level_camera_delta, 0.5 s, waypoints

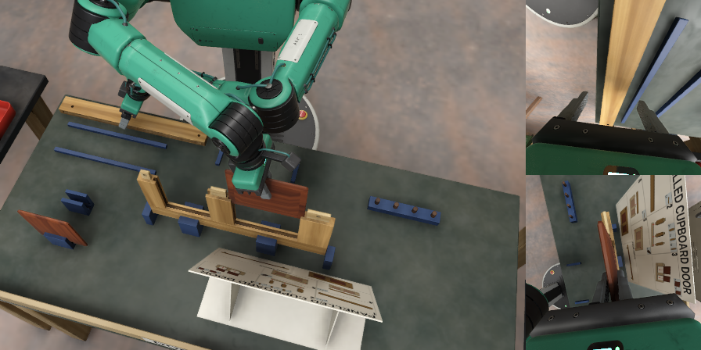R 3 926 460, 25 97 -7, -25 0 -97, 15. L -385 1186 840, -41 91 11, -26 0 -97, 92. Base. Camera 1244, -1 88 47, 100 1 0

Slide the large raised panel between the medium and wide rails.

R500577500500501500485 L500500500 B500500500
